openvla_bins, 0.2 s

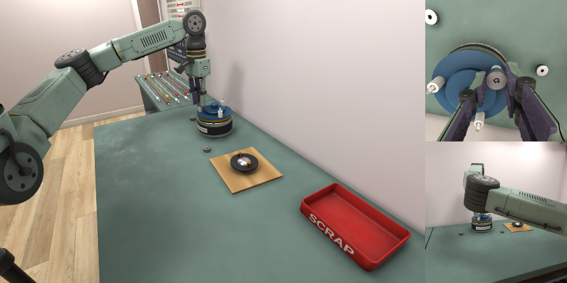R -47 -153 753, 4 84 54, -66 -38 65, 23. Base. Camera 403, -4 -84 -54

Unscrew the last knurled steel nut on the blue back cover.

128 128 128 125 59 84 38 128 128 128
